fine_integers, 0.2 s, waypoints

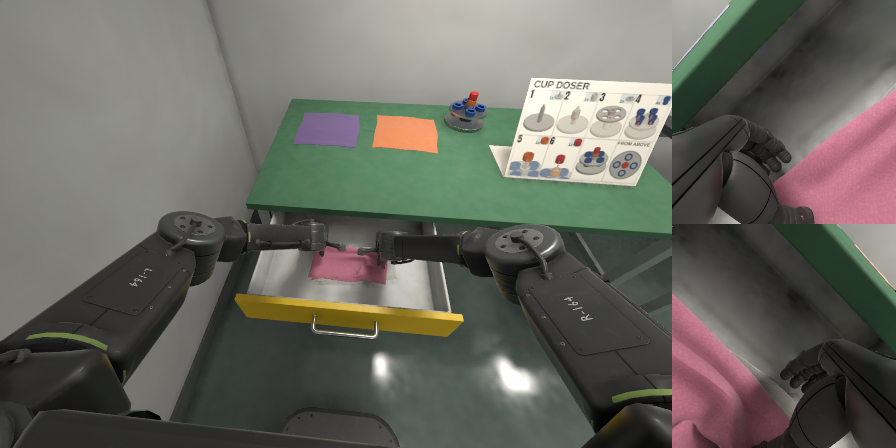R 608 -91 738, 0 0 -100, 100 0 0, 65, tips 13 0 104, 18 78 106, 3 78 106, -11 79 102, -24 80 90. L 613 91 743, 0 0 -100, -100 0 0, 44, tips 13 -11 104, 18 -68 105, 3 -67 106, -10 -68 102, -23 -70 92. Base. Head 5 50. Camera 132 7 1440, 64 6 -77, 9 -100 0
60771,-9051,73829,22198,22225,-20,6544,1288,20,10429,1753,7831,10576,303,7817,10554,-1086,7924,10174,-2370,7983,8993,61256,9074,74311,-22194,22214,70,4381,1286,-1107,10422,1798,-6770,10548,338,-6725,10556,-1034,-6812,10199,-2277,-6970,9196,0,0,0,877,8732

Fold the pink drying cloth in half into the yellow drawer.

60597,-8965,73832,22202,22226,-26,6535,1294,4,10427,1748,7851,10573,316,7749,10549,-1081,7931,10169,-2362,8007,9001,61078,9140,74815,-22187,22215,86,4425,1285,-1099,10422,1761,-6828,10508,334,-6732,10552,-1002,-6798,10256,-2277,-6988,9193,11,10,1,882,8731
